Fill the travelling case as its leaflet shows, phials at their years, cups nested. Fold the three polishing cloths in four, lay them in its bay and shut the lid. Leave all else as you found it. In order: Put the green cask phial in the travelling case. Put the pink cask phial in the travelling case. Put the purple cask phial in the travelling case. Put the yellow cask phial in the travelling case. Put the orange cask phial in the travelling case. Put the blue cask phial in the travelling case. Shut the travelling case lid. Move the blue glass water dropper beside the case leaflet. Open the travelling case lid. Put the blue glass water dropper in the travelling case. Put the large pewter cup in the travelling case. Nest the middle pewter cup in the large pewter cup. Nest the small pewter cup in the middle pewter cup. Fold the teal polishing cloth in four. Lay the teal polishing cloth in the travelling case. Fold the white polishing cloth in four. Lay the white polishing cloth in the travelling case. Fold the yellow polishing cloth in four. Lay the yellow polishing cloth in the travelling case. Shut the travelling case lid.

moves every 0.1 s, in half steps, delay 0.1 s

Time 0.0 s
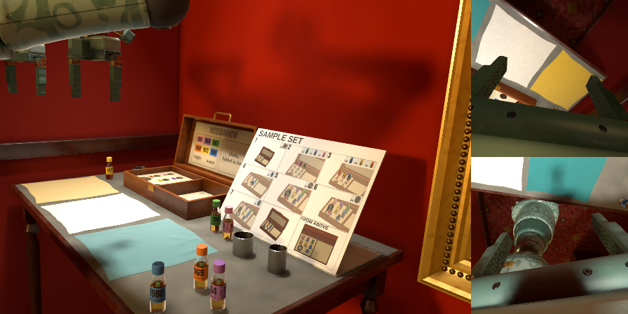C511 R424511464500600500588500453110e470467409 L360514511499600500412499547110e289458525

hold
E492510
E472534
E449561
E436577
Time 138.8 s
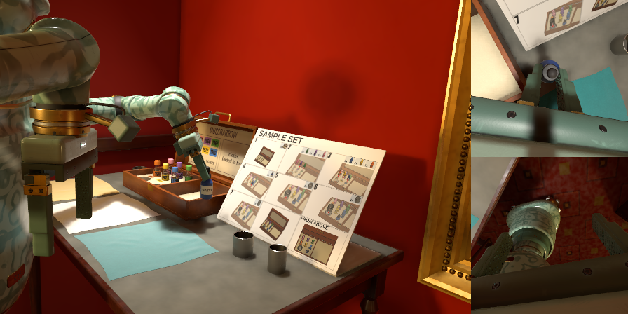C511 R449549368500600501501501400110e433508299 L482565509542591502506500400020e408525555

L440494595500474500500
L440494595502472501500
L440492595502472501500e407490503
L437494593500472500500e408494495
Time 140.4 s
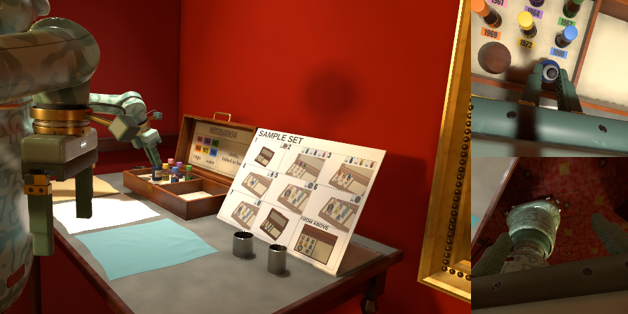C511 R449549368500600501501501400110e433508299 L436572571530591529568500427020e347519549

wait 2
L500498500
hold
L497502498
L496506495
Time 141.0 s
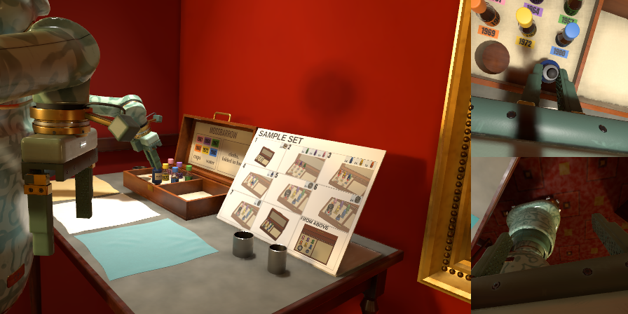C511 R449549368500600501501501400110e433508299 L436574571530591529568500427020e347519549

L497506498
L498504499
L498502499
hold
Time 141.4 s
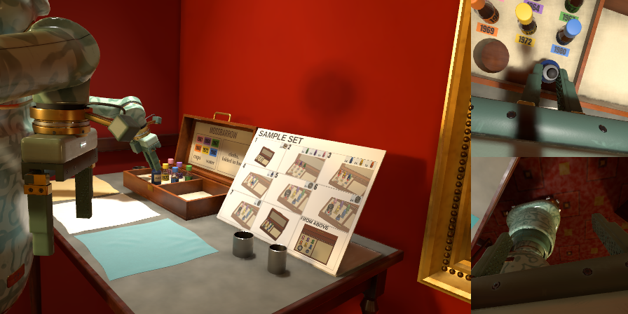C511 R449549368500600501501501400110e433508299 L435575570530591529568500427020e347519549

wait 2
L500500500
L500502500
L499504502
L497504501
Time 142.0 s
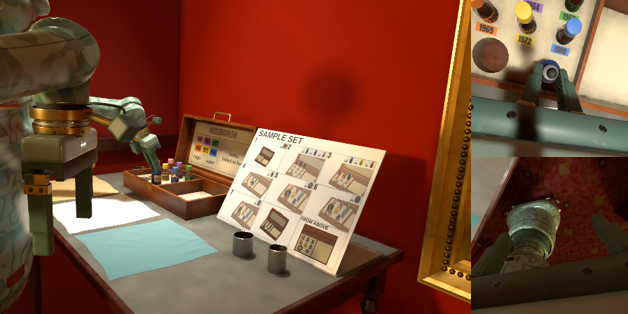C511 R449549368500600501501501400110e433508299 L435576570530591529568500427020e347519549

L498506499
L500510500e500510500
L500512500
L500514500
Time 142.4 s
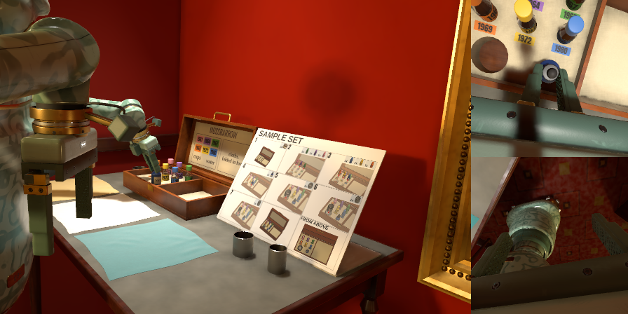C511 R449549368500600501501501400110e433508299 L435578570530591529568500427020e347520549

L498516499
L498514499
L500512500
L500512500
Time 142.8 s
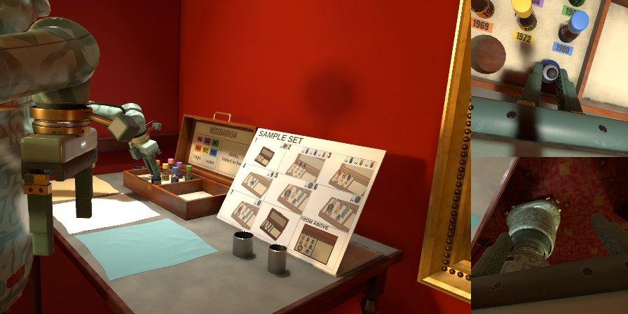C511 R449549368500600501501501400110e433508299 L435581570530591529568500427020e347521549

L498508499
L498504499
hold
L500500500
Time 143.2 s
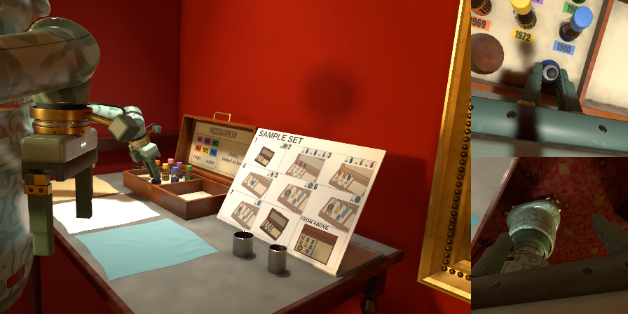C511 R449549368500600501501501400110e433508299 L435583570530591529568500427020e347521549

hold
hold
L500500500500500500516
hold
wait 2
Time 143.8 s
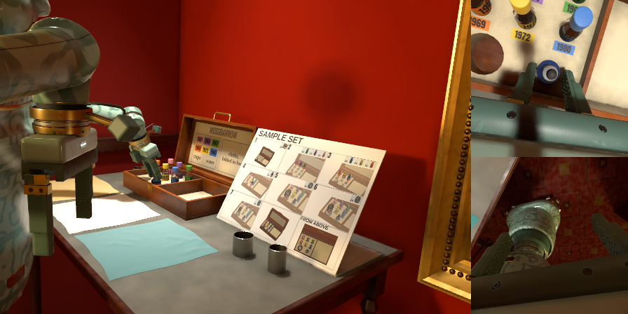C511 R449549368500600501501501400110e433508299 L435583570530591529568501427036e347521549

L497490498
L493474496
L488456497500500500504
L484444502
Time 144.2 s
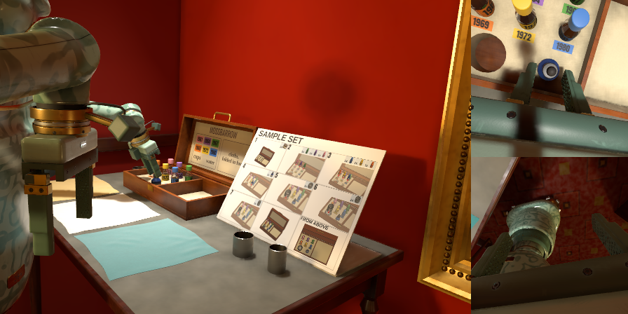C511 R449549368500600501501501400110e433508299 L435579570530591529568501427037e346521549

L475448520496496502510e485492490
L462464551492488504500e487494491
L451476575490484508511e492490495
L447484587489482510500e500488500
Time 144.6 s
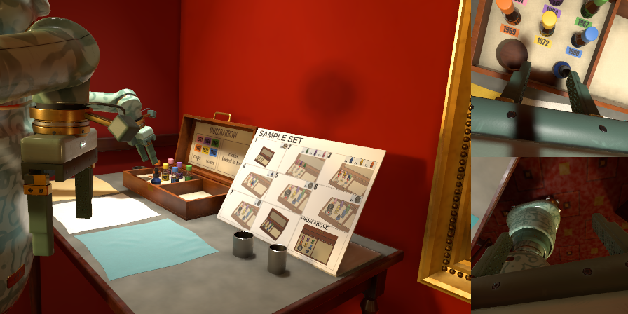C511 R449549368500600501501501400110e433508299 L427569579525593527573500432061e342518546

L448490590489482510509e507490504
L450496591490482508500
L454508592492484509503
L460524593493486507500
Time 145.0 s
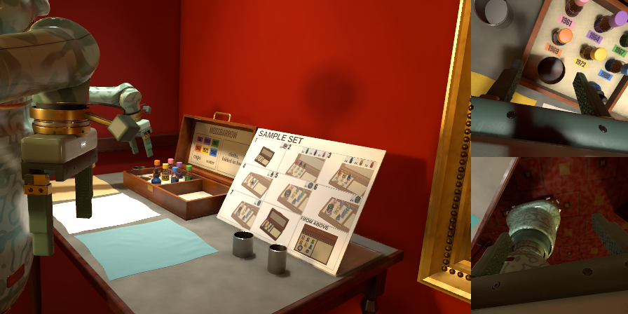C511 R449549368500600501501501400110e433508299 L417568597518596522580499441073e344516548

L467536591494486506500
L470542586494488506500e550518526
L474538576495490504504
L479532565497490505500
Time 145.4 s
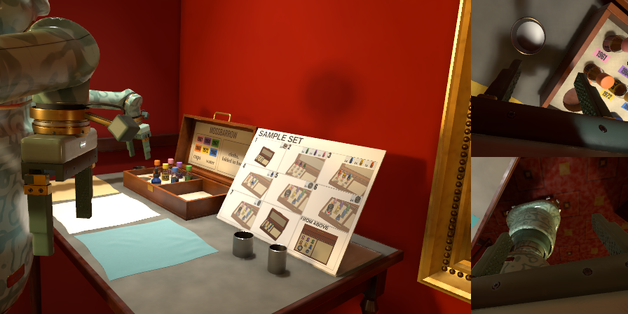C511 R449549368500600501501501400110e433508299 L410577617511598516586498449077e356518553

L483526551498492503500
L488520540498494503500
L492512526501496503500
hold
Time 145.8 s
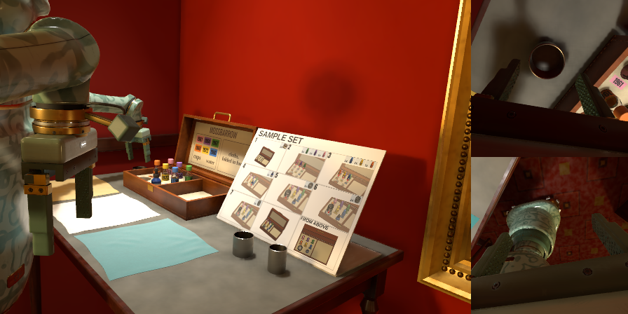C511 R449549368500600501501501400110e433508299 L407581626509599514588499453077e364520556

hold
hold
L500506500
L500516500500500500496
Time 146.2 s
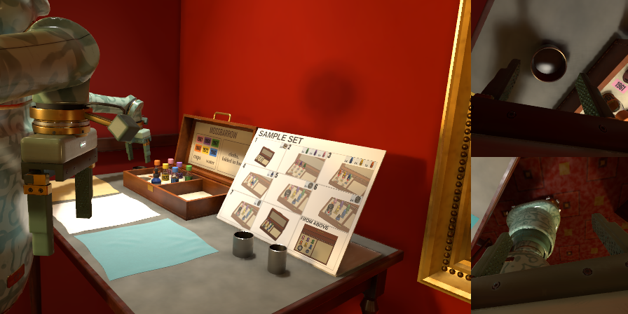C511 R449549368500600501501501400110e433508299 L407581626508598515588500453077e365520556

L500524500
L499528502
L499528502
L500526500502500501497
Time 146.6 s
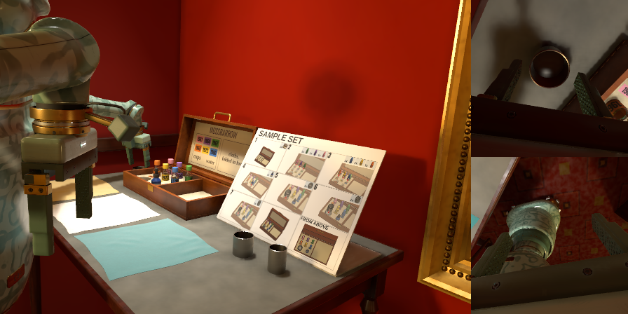C511 R449549368500600501501501400110e433508299 L407587627508599515588500453073e366521557

L499520497
L501512498
L500506500
hold
